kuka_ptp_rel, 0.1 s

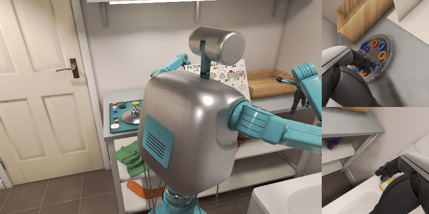R joints 77 40 -35 123 53 -113 52, 525 -216 988, 0 0 -100, 100 0 0, 96, tips 15 -12 123, 21 106 124, 4 106 125. L joints 65 61 -28 62 81 -73 -35, 598 532 865, 0 1 -100, -93 36 1, 96, tips 15 12 123, 23 -106 124, 6 -106 125. Torso joints 191. Base. Camera -476 -550 1465, 50 73 -47, 81 -58 -3

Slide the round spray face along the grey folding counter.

R: PTP_REL {A1 -0.06, A2 0.09, A3 0.08, A4 0.05, A5 0.05, A6 0.05, A7 -0.02}
L: PTP_REL {A1 -0.05, A2 0.06, A3 0.01, A4 0.20, A5 -0.01, A6 0.00, A7 0.14}
SET_base({forward 8.5, left -3.4, turn_left -0.17})
